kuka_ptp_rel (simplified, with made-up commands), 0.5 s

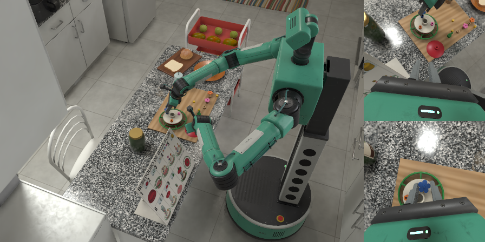R joints 55 14 -69 74 -143 72 42, 715 -18 91, 41 10 -91, 24 -97 1, 31. L joints 79 62 -101 125 -119 43 20, 510 183 200, 35 -45 -82, -79 -62 1, 22. Torso joints 713. Base. Camera 212 1365 1647, 19 -63 -75, -96 -27 -1

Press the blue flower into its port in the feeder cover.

R: PTP_REL {A1 -0.30, A2 -0.29, A3 -0.21, A4 -0.91, A5 -0.14, A6 -0.66, A7 -0.21}
R: GRIP(30.7)
L: PTP_REL {A1 0.00, A2 0.01, A3 -0.01, A4 -0.04, A5 0.05, A6 -0.04, A7 -0.06}
